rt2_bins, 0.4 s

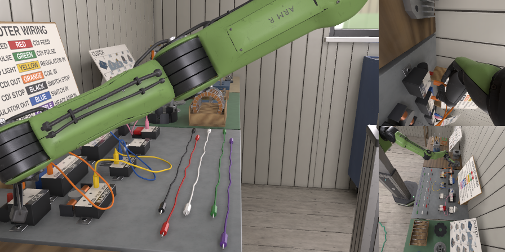R 171 -768 80, -84 -15 -51, 17 -99 1, 1, tips 18 34 106, 18 56 108, 6 45 63, -10 43 56. Base. Camera 668 -286 358, -92 -28 -28, -29 96 0

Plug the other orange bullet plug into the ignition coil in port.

0 128 128 124 128 128 132 255 128 128 128 128 128 128 128 128 128 128 128 128 128 128 128
